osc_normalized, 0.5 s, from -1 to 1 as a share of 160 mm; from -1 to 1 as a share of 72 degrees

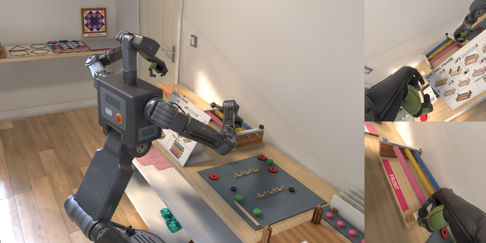R 612 -126 925, 0 0 -100, 96 30 0, 16, tips 17 25 125, 15 67 125, 7 45 70, -10 41 62, -22 41 56. L 400 269 1168, 0 -1 -100, -96 27 0, 16, tips 17 -26 107, 17 -69 108, 6 -44 74, -10 -40 66, -22 -39 60. Base. Camera -839 -1244 1857, 62 65 -44, 74 -67 6

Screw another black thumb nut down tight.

[0.000, 0.000, 0.000, 0.000, 0.000, 0.000, 0.88, -0.109, 0.057, -0.005, 0.106, -0.060, -0.005, 0.000, 0.000, 0.000, 0.000, 0.000, 0.000, 0.000, 0.000, 0.000, 0.000, 0.000, 0.000, 0.000, 0.000, 0.000, 0.67, 0.000, 0.000, 0.000, 0.000, 0.000, 0.000, 0.000, 0.000, 0.000, 0.000, 0.000, 0.000, 0.000, 0.000, 0.000, 0.000, 0.000, 0.000]
